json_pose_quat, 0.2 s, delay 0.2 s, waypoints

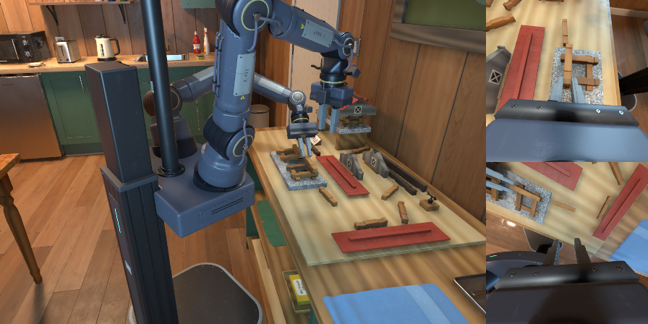R 320 -330 282, 0 0 -100, 0 -100 0, 29. L 456 -147 90, -35 -60 -72, -87 50 0, 15. Base. Camera -418 -873 610, 55 71 -44, 78 -62 -1
{"right": {"position": [0.320, -0.330, 0.282], "rotation": [0.001, -1.000, -0.001, -0.001], "gripper": 0.029}, "left": {"position": [0.456, -0.147, 0.090], "rotation": [0.324, 0.467, -0.801, 0.186], "gripper": 0.015}, "base": [0.000, 0.000, 0.000]}

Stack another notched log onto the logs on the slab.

{"right": {"position": [0.321, -0.330, 0.282], "rotation": [0.001, -1.000, -0.002, -0.001]}, "left": {"position": [0.456, -0.147, 0.087], "rotation": [0.324, 0.468, -0.801, 0.186], "gripper": 0.000}}
